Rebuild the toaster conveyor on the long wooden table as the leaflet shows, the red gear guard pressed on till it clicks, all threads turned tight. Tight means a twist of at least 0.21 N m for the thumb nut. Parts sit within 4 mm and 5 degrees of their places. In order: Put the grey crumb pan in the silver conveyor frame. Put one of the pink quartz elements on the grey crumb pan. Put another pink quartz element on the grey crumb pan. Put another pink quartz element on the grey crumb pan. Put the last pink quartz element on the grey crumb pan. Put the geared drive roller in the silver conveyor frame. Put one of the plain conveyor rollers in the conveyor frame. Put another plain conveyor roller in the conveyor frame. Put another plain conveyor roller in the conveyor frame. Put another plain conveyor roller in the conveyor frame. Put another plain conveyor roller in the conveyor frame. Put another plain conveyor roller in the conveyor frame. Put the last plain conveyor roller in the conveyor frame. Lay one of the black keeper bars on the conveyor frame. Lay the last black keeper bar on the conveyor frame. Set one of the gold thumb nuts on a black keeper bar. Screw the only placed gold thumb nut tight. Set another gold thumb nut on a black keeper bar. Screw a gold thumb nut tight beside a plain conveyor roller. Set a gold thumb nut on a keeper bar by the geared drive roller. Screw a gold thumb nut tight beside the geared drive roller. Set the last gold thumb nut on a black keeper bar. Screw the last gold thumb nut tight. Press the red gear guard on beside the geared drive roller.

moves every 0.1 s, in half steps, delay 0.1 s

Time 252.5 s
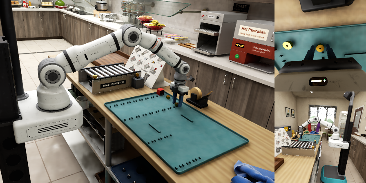C522 R572646571500600500554500416040e498541538

hold
hold
hold
hold
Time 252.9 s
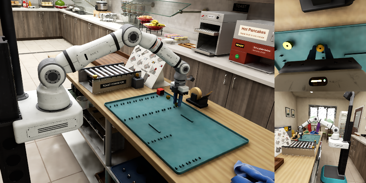C522 R572646571500600500554500416027e498542538

hold
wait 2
R500474500
R498446504500496500500
R487422520500476500500
